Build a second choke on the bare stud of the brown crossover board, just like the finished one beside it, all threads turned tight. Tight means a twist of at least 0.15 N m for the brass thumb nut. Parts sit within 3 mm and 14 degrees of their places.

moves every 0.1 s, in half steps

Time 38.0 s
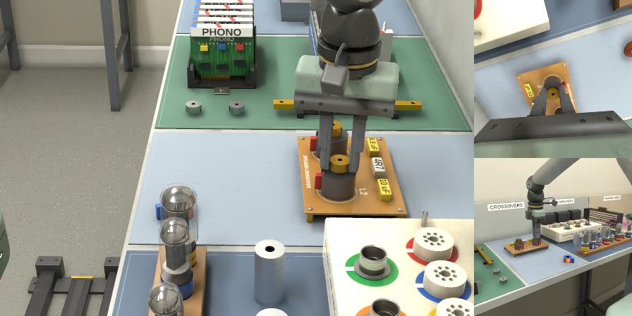C532 R531621438500600500405500531023e451523420

R498502499500608500500
R498502499499608502500
R497502501499608502500
R497502501500608500500
R497502501502608501500
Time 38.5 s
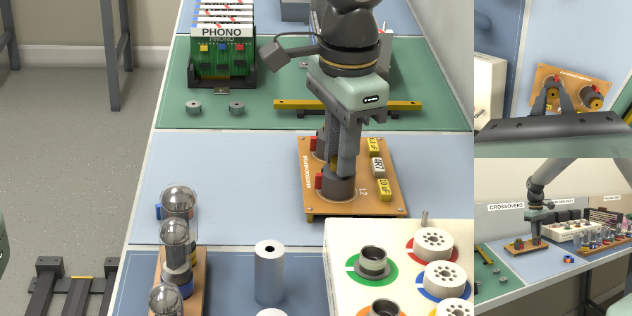C532 R531621438501600500476500597022e450523426

R497502501502610501500e494506532
R497502501500608500500
R497502501499608502500
R497502501501608503500
R499502502500608500500
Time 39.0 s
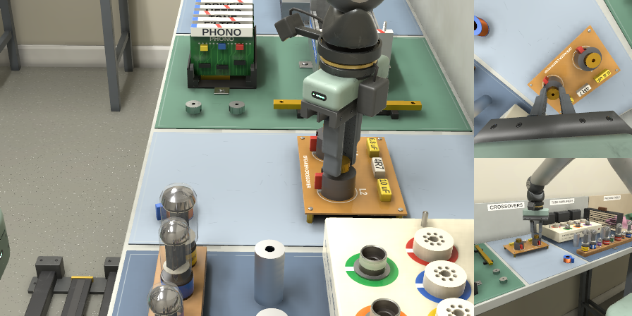C532 R531621438500600500571500571022e448525434

R499502502500608500500
R497502501500608500500
R497502501500608500500e495516537
R497502501500608500500
R497502501500608500500
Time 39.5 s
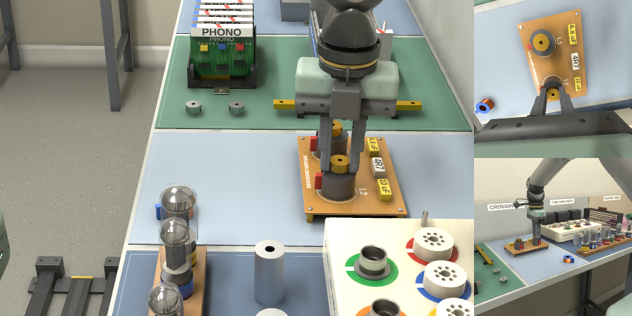C532 R531621438500600500597500477022e447528443

R497502501502608501500
R497502501500608500500
R497502501500608500500
R497502501499608502500e499526539
R497502501499608502500
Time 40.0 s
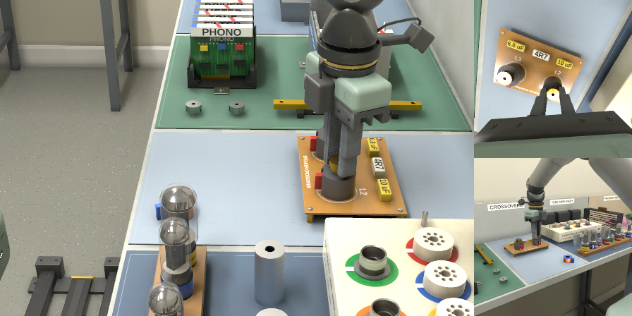C532 R531621438500600500531500405022e446533452

R497502501500604500500
R497502501500570500500
R497502501500528500500
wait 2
R500500500500500500500
hold
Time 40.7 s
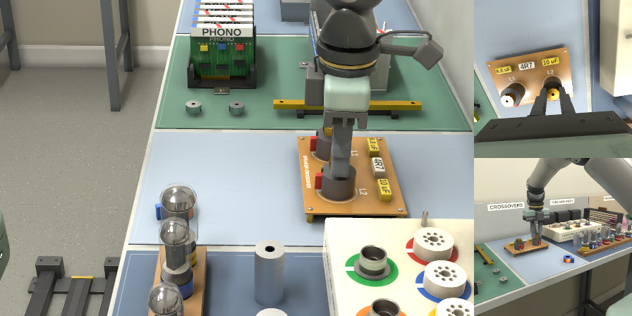C532 R531621438501600500489500401022e446537456

hold
hold
R500500500500500500510
R500500500500500500508
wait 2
R500500500500494500500
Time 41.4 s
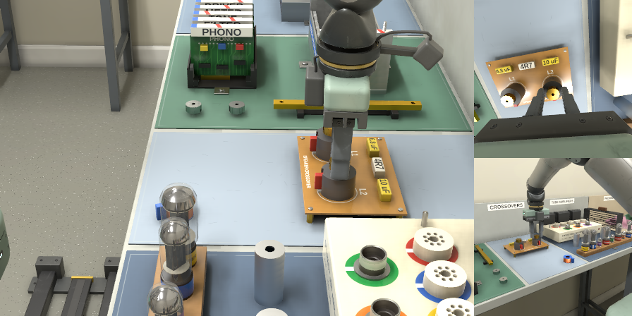C532 R531621438501600500490500401032e446537456

R499500502499474502500
R499502502499450502500
R500502500502422501500
R498500499502402501500
R500500500500394500500
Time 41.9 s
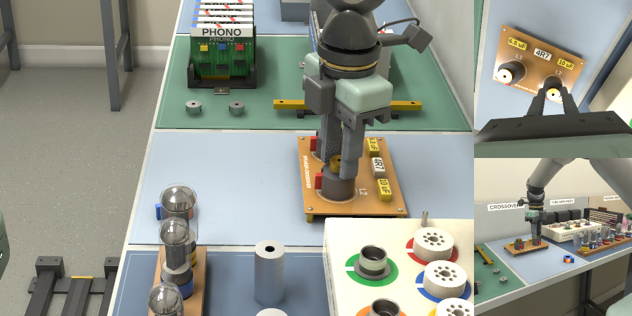C532 R531621438500600500553500415030e446533451

R500500500500392500500
R501500498500392500500
R500498500500392500500
R499500502500392500500e503486473
R500500500500390500500
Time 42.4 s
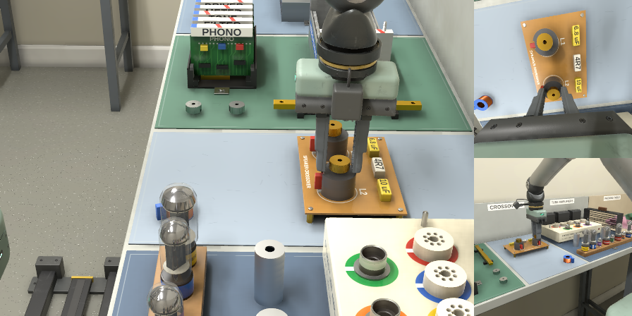C532 R531621438500600500600500502030e447528442

R500500500500392500500
R501500498500392500500
R500500500500392500500
R500500500500392500500
R500500500500392500500
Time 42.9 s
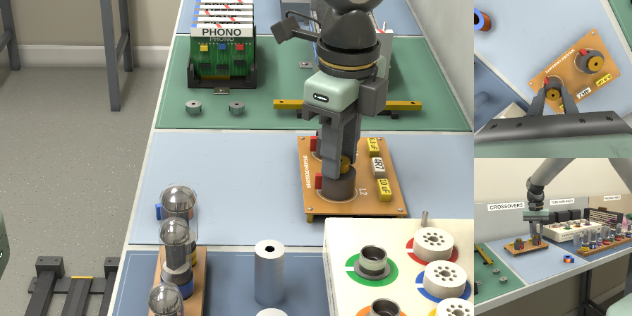C532 R531621438500600500549500587030e448525433

R500500500500392500500e505496477
R500500500500392500500
R499500502500390500500
R500500500500392500500
R500500500500392500500
